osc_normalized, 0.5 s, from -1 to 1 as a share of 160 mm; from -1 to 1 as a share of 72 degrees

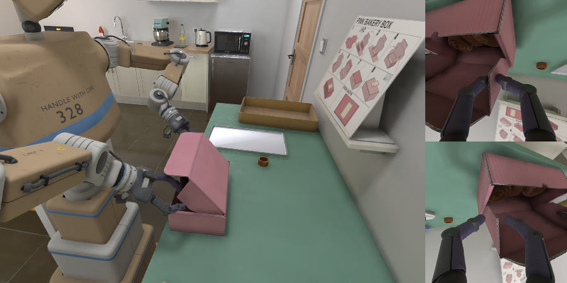R 393 -126 134, 64 39 -66, -31 92 24, 34, tips 0 -28 146, 0 22 147. L 407 120 136, 74 -37 -57, 28 93 -23, 0, tips 0 6 144, 0 -8 147. Base. Camera 523 -550 573, -9 85 -52, 99 12 2

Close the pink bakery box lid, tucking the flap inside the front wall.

[-0.110, -0.237, 0.103, -0.124, 0.082, 0.264, 0.04, 0.000, 0.032, 0.006, 0.000, 0.006, 0.001, 0.000, 0.002, 0.000, 0.000, 0.000, 0.000, 1.00, 0.000, 0.000, 0.000, 0.000, 0.000, 0.000, 0.000, 0.000, 0.000]
